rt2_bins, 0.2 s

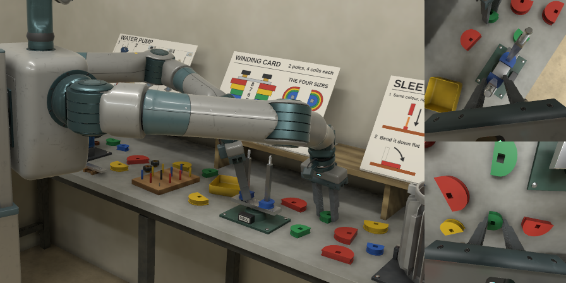R 768 -349 17, 29 4 -96, -14 99 0, 40. L 572 -203 73, 24 -16 -96, -55 -83 0, 46. Base. Camera -483 -1404 707, 58 76 -29, 80 -60 5

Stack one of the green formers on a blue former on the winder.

0 128 128 128 128 128 128 253 128 128 127 128 128 128 182 128 128 128
